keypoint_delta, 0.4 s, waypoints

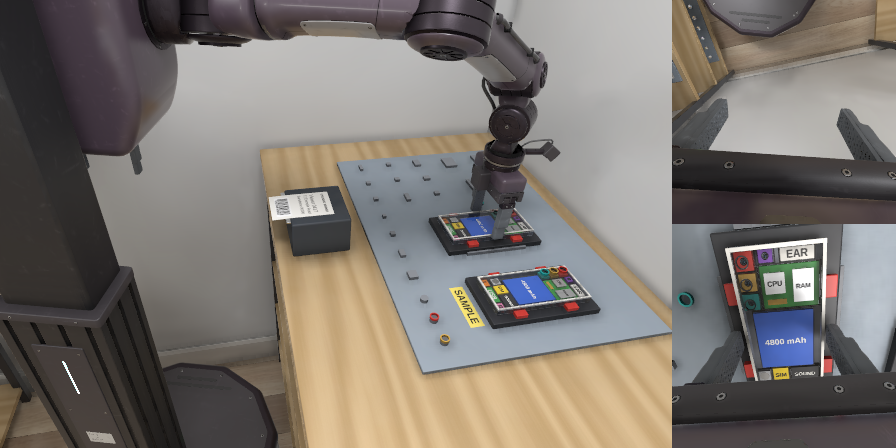R 307 544 756, 0 100 0, 20 0 -98, 82. L -480 538 917, 0 100 0, -100 0 9, 110. Base. Camera 588, 1 60 80, 100 -2 0

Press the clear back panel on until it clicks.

R499496499508499463493499537 L499500500501500499501500500 B500500500
